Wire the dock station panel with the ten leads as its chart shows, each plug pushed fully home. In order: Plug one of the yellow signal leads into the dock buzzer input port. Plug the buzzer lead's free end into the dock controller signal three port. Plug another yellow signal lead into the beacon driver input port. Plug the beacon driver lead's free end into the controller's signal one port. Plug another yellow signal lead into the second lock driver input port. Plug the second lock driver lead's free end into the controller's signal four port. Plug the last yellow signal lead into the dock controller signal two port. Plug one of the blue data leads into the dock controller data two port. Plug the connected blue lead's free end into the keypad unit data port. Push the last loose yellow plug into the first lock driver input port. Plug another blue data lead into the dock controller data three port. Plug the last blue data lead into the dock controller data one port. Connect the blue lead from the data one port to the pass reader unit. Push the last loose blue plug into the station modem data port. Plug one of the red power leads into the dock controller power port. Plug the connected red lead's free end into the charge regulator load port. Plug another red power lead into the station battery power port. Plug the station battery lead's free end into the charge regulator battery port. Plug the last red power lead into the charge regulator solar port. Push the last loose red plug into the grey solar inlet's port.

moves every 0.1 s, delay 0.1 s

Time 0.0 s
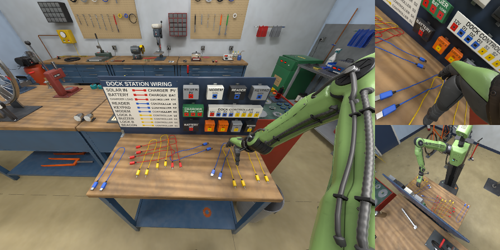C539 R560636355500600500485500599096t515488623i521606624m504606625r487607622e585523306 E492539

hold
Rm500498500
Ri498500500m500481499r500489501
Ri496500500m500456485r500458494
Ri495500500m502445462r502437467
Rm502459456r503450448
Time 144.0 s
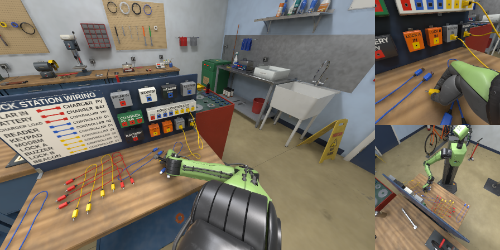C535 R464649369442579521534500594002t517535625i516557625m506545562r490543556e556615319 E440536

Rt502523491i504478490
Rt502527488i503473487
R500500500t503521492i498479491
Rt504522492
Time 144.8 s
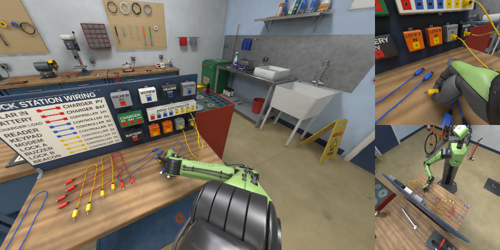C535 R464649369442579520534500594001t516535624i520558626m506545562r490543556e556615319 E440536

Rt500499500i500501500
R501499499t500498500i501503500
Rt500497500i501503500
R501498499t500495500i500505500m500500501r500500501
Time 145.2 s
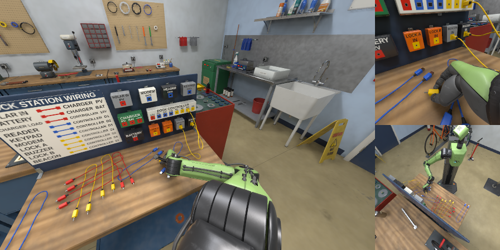C535 R464649368442579521534500594005t516533625i519560626m506545562r490543556e556615319 E440536

R502496500501500500500t500495500i498506500m500499506r500499505
R507492500502501500500i497504500
R513486498503501501500m500500506r500499505
R516478494504500501500i498500500m500500506r500499505
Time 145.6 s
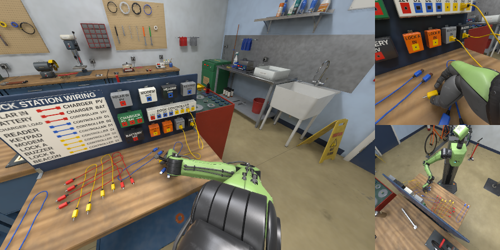C535 R466647369442579522534499594012t515528625i518566626m506544567r490542560e558611321 E440536

R516476492504500500500m500500502r500499505
R514483495503501498500m500500502r500499503
R511492499503501496500m500500502r500499502
R506497501
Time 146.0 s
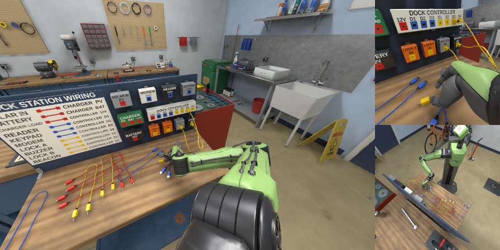C535 R473638367442577527535494594013t515527625i516566626m506544571r490541565e564591331 E440536

Rm500500502
hold
hold
hold
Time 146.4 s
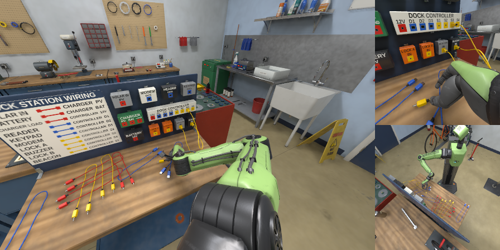C535 R474637367444578528535492593013t515527625i516566626m506543574r490540566e564587333 E440536

hold
R501500500
hold
hold
hold
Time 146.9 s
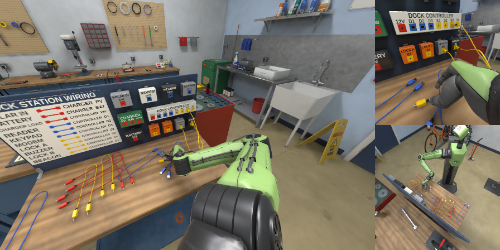C535 R475637367445578528535491593013t515527625i516566626m506543574r490540566e564586334 E440536

B494500506
B480500520
B465499536
R502498497 B456498545
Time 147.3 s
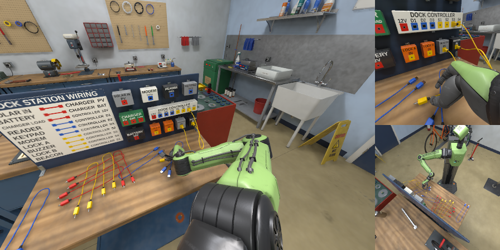C536 R475638366445579528535492593013t515527625i516566626m506543574r490540566e566586332 E440536

B454498546
B460499539
B474499526
hold
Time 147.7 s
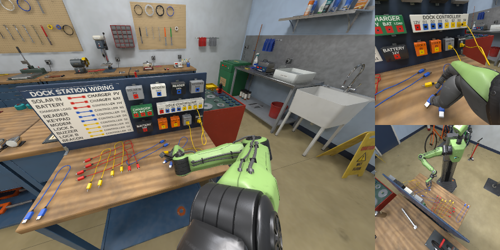C535 R474637367444578528535492593013t515527625i516566626m506543574r490540566e564588334 E440536

R498502502
hold
hold
hold
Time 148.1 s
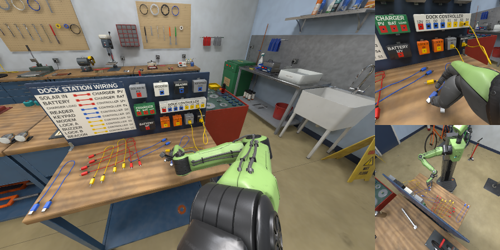C536 R475637367445579528535492593013t515527625i516566626m506543574r490540566e565587333 E440536

R501499499
hold
hold
hold
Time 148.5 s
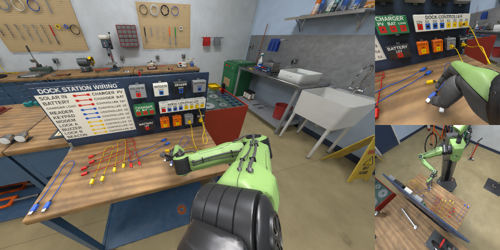C535 R475637367445578528535492593013t515527625i516566626m506543574r490540566e564587333 E440536

hold
R502501504500501501500t499498500i499502500
R505503510500503502500
R507502514501502501500
